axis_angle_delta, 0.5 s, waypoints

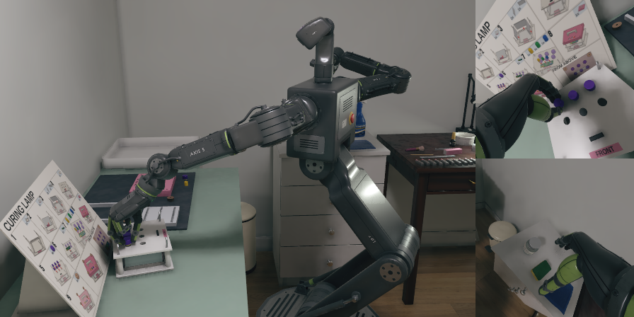R 219 -564 259, 2 -1 -100, 74 -67 2, 96, tips 15 -12 123, 21 106 124, 4 106 125, -13 107 122, -28 104 102. L 314 705 87, 1 0 -100, -73 -69 -1, 13, tips 14 -32 125, 24 -62 126, 7 -59 125, -10 -43 56, -22 -42 51. Base. Camera -467 1522 661, 45 -84 -31, -88 -47 -2

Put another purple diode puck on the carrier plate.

right position: 0.0 -0.1 0.0; thumb: 0.0 0.0 0.0; index: 0.0 0.0 0.0; ring: 0.0 0.0 0.0
left position: -0.1 0.0 -0.7; gripper: 0.0; thumb: 0.2 -1.4 -0.4; index: -0.2 1.0 -0.3; middle: 0.0 0.4 -0.1; ring: 0.0 0.0 0.0; little: 0.1 0.1 0.1
base: 0.0 0.0 0.0
